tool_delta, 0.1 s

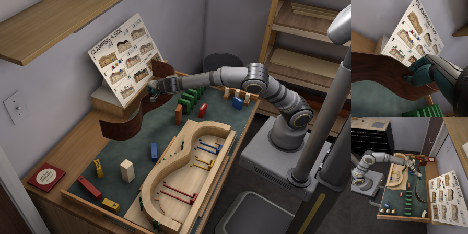R -97 921 1090, -13 97 21, -51 -25 82, 0, tips 12 35 103, 19 44 105, 4 45 105. Base. Camera 1105, 0 69 72, 100 -1 0

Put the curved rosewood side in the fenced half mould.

R500505482500500500500t504518492i497487494m500492496
